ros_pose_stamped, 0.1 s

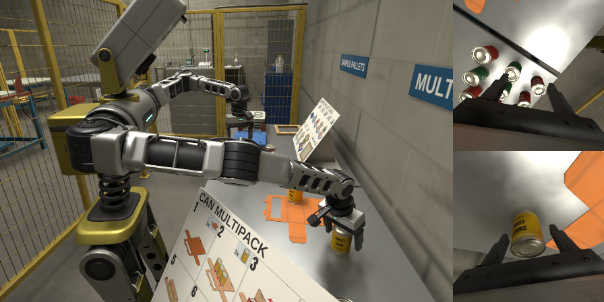R 657 -136 39, 29 18 -94, -52 85 0, 83. L 400 329 172, 0 0 -100, -99 -14 0, 79. Base. Camera 301 -742 563, 4 93 -37, 100 -5 -2
right_pose: {position: {x: 0.6571, y: -0.1365, z: 0.0392}, orientation: {x: -0.268, y: 0.948, z: 0.048, w: 0.165}}
right_gripper: {position: 0.0831}
left_pose: {position: {x: 0.3999, y: 0.3294, z: 0.1719}, orientation: {x: -0.755, y: 0.655, z: -0.001, w: 0.002}}
left_gripper: {position: 0.0793}
base: {forward: 0.0000, left: 0.0000, turn_left: 0.000}

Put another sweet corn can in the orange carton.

right_pose: {position: {x: 0.6571, y: -0.1373, z: 0.0396}, orientation: {x: -0.269, y: 0.948, z: 0.048, w: 0.164}}
right_gripper: {position: 0.0434}
left_pose: {position: {x: 0.4000, y: 0.3295, z: 0.1718}, orientation: {x: -0.755, y: 0.655, z: -0.001, w: 0.002}}
